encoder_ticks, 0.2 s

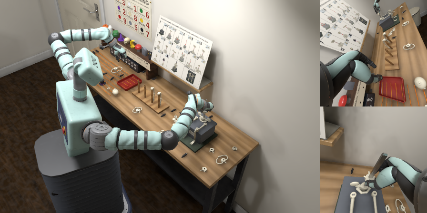R joints 86 49 -65 74 82 -66 87, 700 -140 183, 9 37 -92, 98 -22 0, 10, tips 13 23 105, 13 54 106, 6 37 54. L joints 95 123 -85 114 143 -63 -13, 404 426 249, 0 -1 -100, -82 57 0, 14, tips 13 -21 105, 13 -58 106, 6 -37 62. Torso joints 211. Base. Camera -73 -1197 1409, 31 66 -68, 91 -41 1
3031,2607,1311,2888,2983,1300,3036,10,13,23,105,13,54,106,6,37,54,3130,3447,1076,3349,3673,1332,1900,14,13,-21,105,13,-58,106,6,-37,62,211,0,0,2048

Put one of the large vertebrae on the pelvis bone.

3010,2598,1288,2884,2950,1343,3040,0,15,33,102,14,45,104,6,37,55,3130,3447,1075,3350,3673,1334,1899,14,13,-21,105,13,-58,106,6,-37,63,212,0,0,2048
